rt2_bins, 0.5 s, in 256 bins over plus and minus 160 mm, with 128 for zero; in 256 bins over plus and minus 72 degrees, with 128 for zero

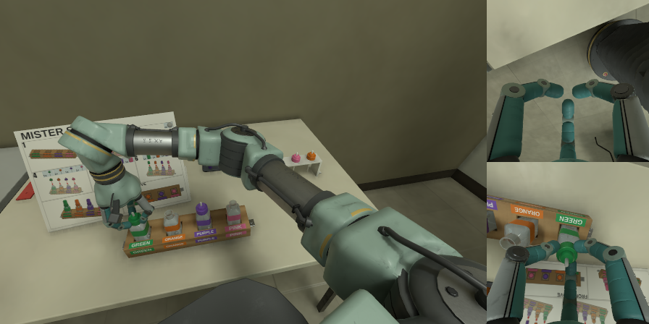R 521 26 114, 0 0 -100, 62 78 0, 25, tips 0 -22 146, 18 8 145, -15 15 146. L 398 289 206, 0 0 -100, -19 -98 0, 15, tips 0 16 132, 14 -8 132, -14 -8 132. Base. Camera 99 -42 573, 66 -40 -64, -52 -86 0

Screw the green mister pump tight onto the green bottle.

0 128 128 128 128 128 128 179 128 117 130 140 132 130 117 136 130 128 128 128 128 128 128 227 128 128 128 128 128 128 128 128 128 128 128 128
